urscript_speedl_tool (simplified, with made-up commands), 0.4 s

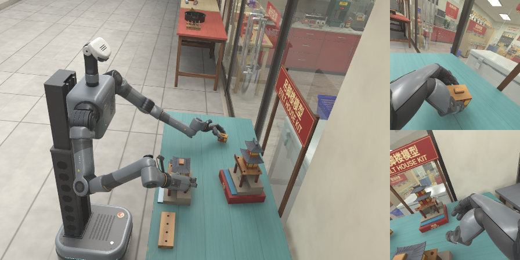R 75 993 1093, 28 58 76, 94 -1 -35, 39, tips 16 19 124, 26 74 124, 6 74 125, -13 40 67. L 325 1209 1794, 75 60 -27, -33 0 -94, 37, tips 17 -19 123, 26 -72 125, 6 -72 124, -13 -41 57. Base. Camera 1273, 6 55 83, 99 -11 0

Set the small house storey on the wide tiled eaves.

right: speedl(in_tool([-0.001, -0.001, 0.000, 0.00, 0.00, 0.00]), a=5)
right: rq_move(152)
right: set_thumb([0.000, 0.000, 0.000])
right: set_index([0.000, 0.000, 0.000])
right: set_middle([0.000, 0.000, 0.000])
right: set_ring([0.000, 0.000, 0.000])
left: speedl(in_tool([0.115, 0.186, -0.047, -0.31, 0.00, 0.23]), a=5)
left: rq_move(196)
left: set_thumb([0.000, 0.000, 0.000])
left: set_index([0.000, 0.000, 0.000])
left: set_middle([0.000, 0.000, 0.000])
left: set_ring([0.000, 0.000, 0.000])
set_base([0.000, 0.000, 0.000])
